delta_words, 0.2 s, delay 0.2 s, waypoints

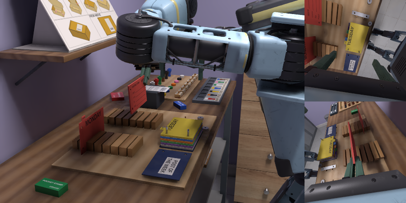R -36 357 1349, -19 65 -74, -95 8 31, 4. L 90 265 1088, 0 100 0, 95 -1 -31, 110. Base. Camera 1357, 0 31 95, 100 0 0

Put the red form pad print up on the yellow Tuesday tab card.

R right 40 up 14 near 19 tipnear 6 tipright 16 close 4 L right 0 tipaway 0 B500500500
